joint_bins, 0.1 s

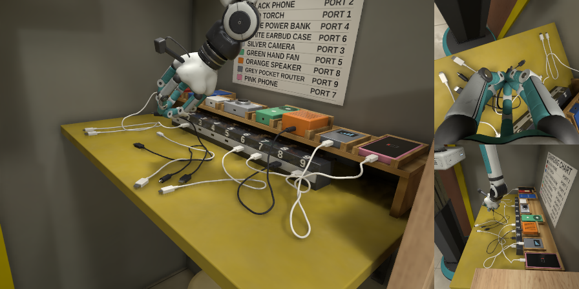R joints 29 60 105 21 53 -64, 378 -94 137, -35 53 -77, 92 33 -20, 8, tips 0 -12 145, 9 -4 144, 7 9 145, -5 11 145, -10 -5 144. Torso joints 964. Base. Camera 27 -681 300, 62 71 -34, 77 -64 5

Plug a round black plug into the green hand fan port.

134 128 129 136 127 129 0 128 128 128 128 128 128 128 128 128 128 128 128 128 128 128 128 128 128 128
